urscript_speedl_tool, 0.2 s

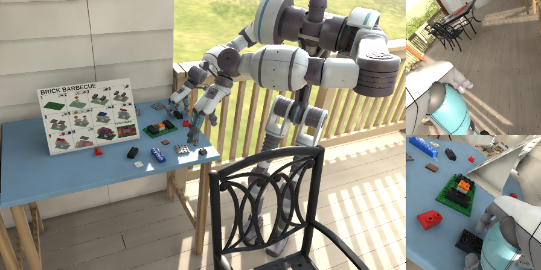R -77 1015 1705, -5 100 -3, -86 -6 -50, 28, tips 24 25 134, 24 92 135, 8 54 93. L 47 677 1041, 0 100 0, 54 0 84, 119, tips 21 13 152, 30 -130 154, 6 -130 154. Base. Camera 1803, 4 56 83, 100 -7 0

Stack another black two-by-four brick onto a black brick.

speedl(in_tool([0.000, 0.000, -0.005, 0.00, 0.00, 0.00]), a=5) # right
rq_move(215) # right
set_thumb([-0.003, 0.036, 0.002]) # right
set_index([0.006, -0.035, 0.000]) # right
set_middle([0.000, 0.000, 0.000]) # right
speedl(in_tool([0.000, 0.000, 0.000, 0.00, 0.00, 0.00]), a=5) # left
rq_move(0) # left
set_thumb([0.000, 0.000, 0.000]) # left
set_index([0.000, 0.000, 0.000]) # left
set_middle([0.000, 0.000, 0.000]) # left
set_base([0.000, 0.000, 0.00])
